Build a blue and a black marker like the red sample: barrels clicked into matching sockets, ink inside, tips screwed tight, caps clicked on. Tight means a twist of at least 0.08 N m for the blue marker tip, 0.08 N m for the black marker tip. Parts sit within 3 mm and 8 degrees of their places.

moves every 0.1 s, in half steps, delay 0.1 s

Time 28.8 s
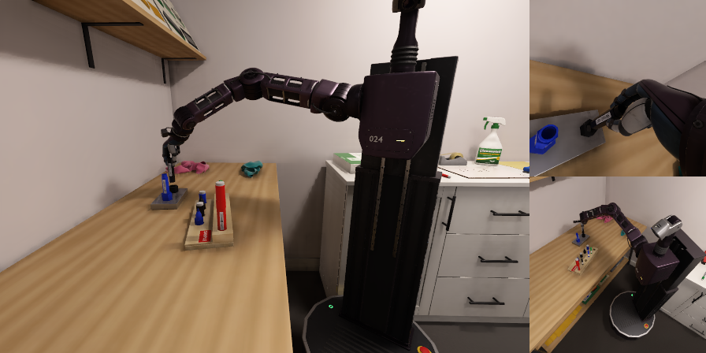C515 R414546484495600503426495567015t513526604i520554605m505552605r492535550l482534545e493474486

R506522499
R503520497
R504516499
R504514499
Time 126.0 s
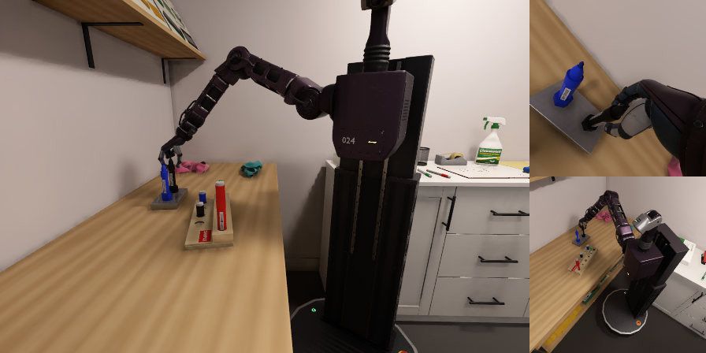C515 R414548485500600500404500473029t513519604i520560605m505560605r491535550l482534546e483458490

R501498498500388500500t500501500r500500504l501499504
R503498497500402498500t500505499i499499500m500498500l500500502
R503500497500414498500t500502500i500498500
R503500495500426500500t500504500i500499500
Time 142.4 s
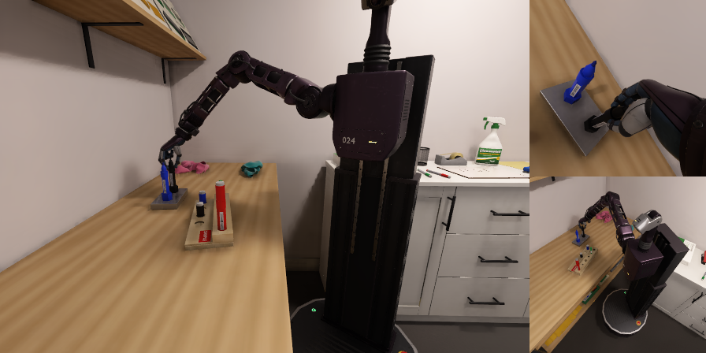C515 R414549484500600500405500470017t512526603i520556605m505556605r492533551l483533546e484460493

R500500500500608500500
R502500500502606500500r500501498l500501498
R501500498502600501500e460492363
R499500496502590501500e469508402
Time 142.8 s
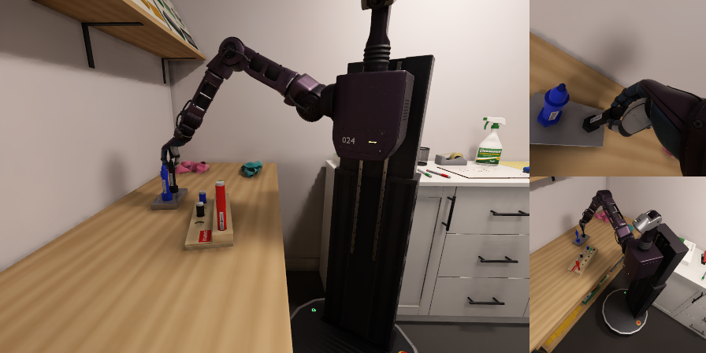C515 R414549485500600500408500540017t513526604i520556605m505555604r492534549l482533544e479453476

R501500498500580502500
R502500500500570498500m500492497r500501499l500501499
R502500500500558498500
R500500498500550500500
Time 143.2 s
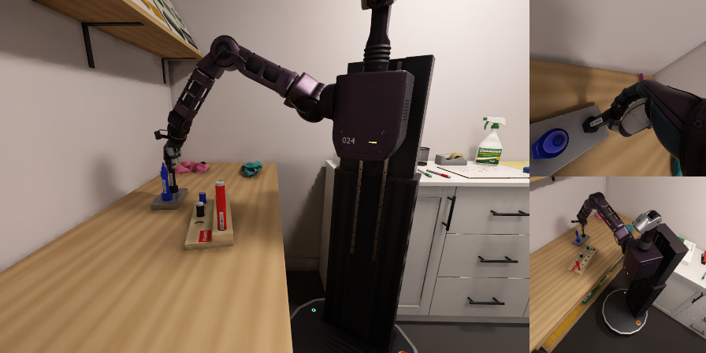C515 R414549484500600501441500580017t512526604i520556605m505555605r492535548l482534543e475455463

R500500500500546500500
R500500500500544500500r499501499
R500500502500544500500e488526491
R502500501500544500500
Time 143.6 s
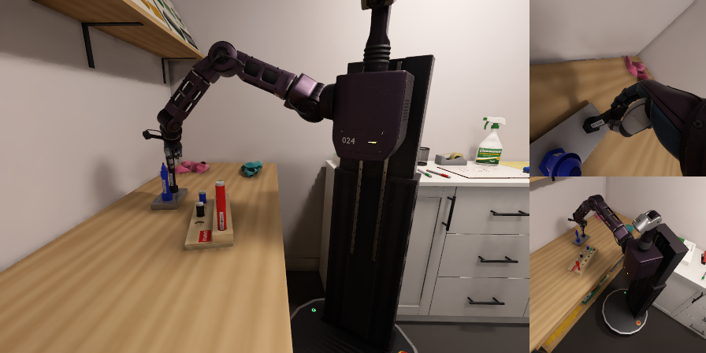C515 R413549484500600500468500595017t510526603i520555605m505556605r492536547l482535543e473459463

R502500500500544500500
R502500500500544500500
R502500501500544502500t509518494
R502500501500544502500
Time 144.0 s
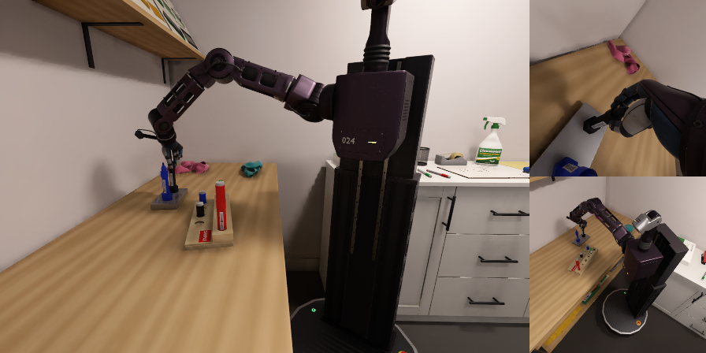C515 R413549484501600500496500600017t508526603i520555605m505556605r491536547l482535542e470464461

R502500501500544500500
R502500501500536500500
R502500501500522500500t512518494
hold
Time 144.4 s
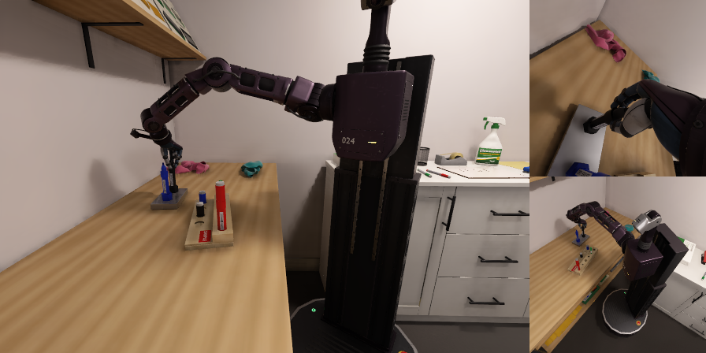C515 R413549484500600500522500598017t507526603i520554605m505556605r491536547l482535542e468470461

Rt514519494
hold
Rt510514496i498493499m500494498
R502500501500498500500t503505499i499498500m500498500
R502500501500494500500t499499500i500501500m500501500
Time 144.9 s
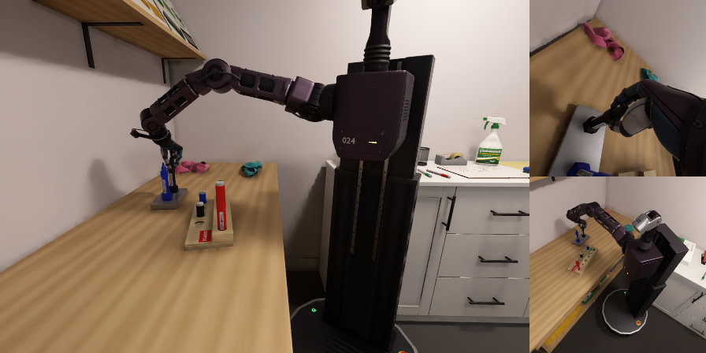C515 R413549484500600500524500597016t508526604i520555605m505555605r491536547l482535542e468471460

R502498501500486500500t500497500i500503500m500503500
R504496499500472500500t500496500i500504500m500505500
R504496499500448502500m500504500e515456503
R504496499500426502500t501500500i500499500m500499500
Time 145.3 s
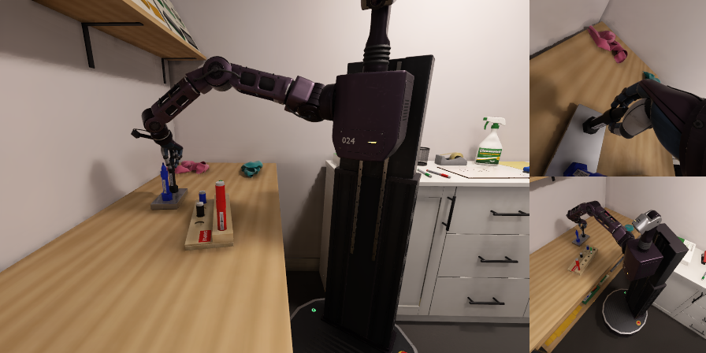C515 R413549484501600500515500599023t507522604i520558605m505558605r491536547l482535542e469469461

R504496499500412500500t502499500m500499500r500500501l500499502
R504496499500414500500t505504501i500495500m500496500r500498509l500498508
R504498499500436500500i500495500m500496500
R504500499500462500500m500496500e506484501
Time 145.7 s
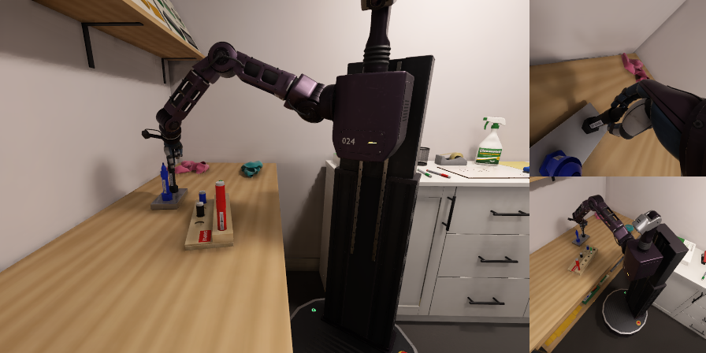C515 R414548484500600500462500593023t509522604i520557605m505557605r491535549l482533545e473458463

R501500498500484500500t501506498i499496499m500498499r500500501l501500501
Rt501514496i499493498m500496498r500500498l501500498
R500502498500514500500t501519493i498490496m500494497
R500502498500530502500r500500498l501500498
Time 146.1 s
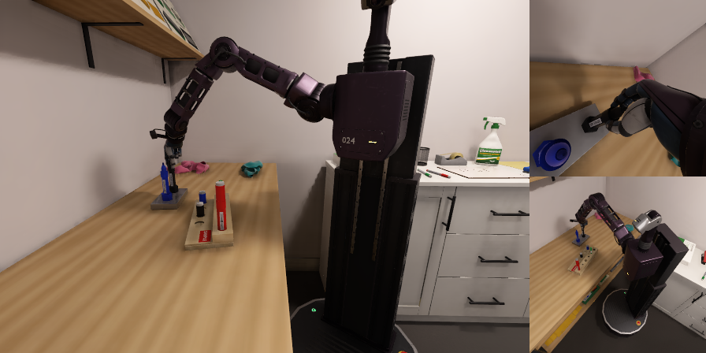C515 R414548484500600500447500585019t512524604i520556606m505554604r491534555l482533550e474456463

R500502498500538502500t502520493i498488496m500492497r500500498l501500498
R500500498500540500500t503519494i499488497r500500498
R502500500500540498500r500500498l500500498
R502502500500540500500r500500498l500500498
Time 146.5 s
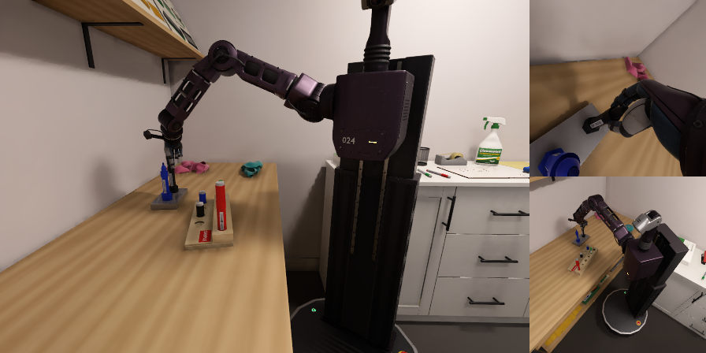C515 R413549484500600500467500594016t509525604i520555605m505554604r491534552l483533547e472459463

R502500500500540500500
R502500500500540500500t508517495i498491497m499493498r500500498l500501498
R502500500500540500500t510515496i498492498r500501498
R502500500500540500500t511514496i498493498m499494498
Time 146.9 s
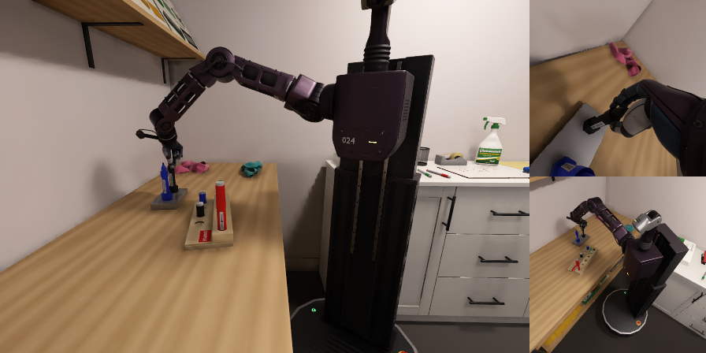C515 R413549484500600500492500600015t505526603i521553605m505554604r492534550l482533545e470464462

R502500500500540500500t512513497i498494498r500501498l500501499
R502500500500538500500t513511497m500495498
R502500500500526500500t515510498i498495499r500501499
Ri498494498m500498499l500501499
